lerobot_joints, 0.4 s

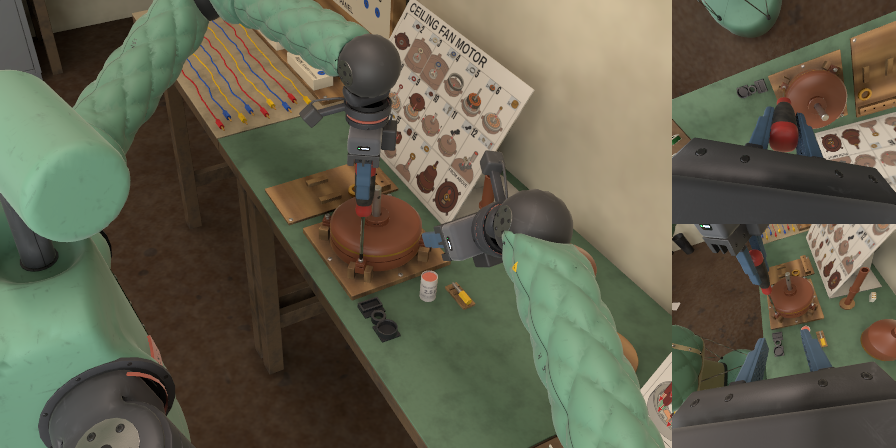R joints 108 61 -89 128 -53 51 -27, 577 -97 244, 2 77 -64, 100 -2 0, 46. L joints 111 43 -86 126 114 -96 -129, 548 90 214, -2 1 -100, 55 83 0, 29. Torso joints 443. Camera 59 -757 963, 35 68 -65, 89 -46 -1
{"right_j1.pos": 107.9, "right_j2.pos": 61.4, "right_j3.pos": -88.8, "right_j4.pos": 128.2, "right_j5.pos": -52.7, "right_j6.pos": 51.3, "right_j7.pos": -26.6, "right_grip.pos": 42, "left_j1.pos": 110.8, "left_j2.pos": 42.5, "left_j3.pos": -85.9, "left_j4.pos": 126.0, "left_j5.pos": 113.7, "left_j6.pos": -95.7, "left_j7.pos": -128.5, "left_grip.pos": 26, "t1.pos": 442.9}

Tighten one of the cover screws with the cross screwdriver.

{"right_j1.pos": 107.9, "right_j2.pos": 61.4, "right_j3.pos": -88.8, "right_j4.pos": 128.3, "right_j5.pos": -52.8, "right_j6.pos": 51.2, "right_j7.pos": -26.6, "right_grip.pos": 42, "left_j1.pos": 116.0, "left_j2.pos": 43.0, "left_j3.pos": -91.4, "left_j4.pos": 126.4, "left_j5.pos": 114.7, "left_j6.pos": -91.4, "left_j7.pos": -80.5, "left_grip.pos": 0, "t1.pos": 444.5}
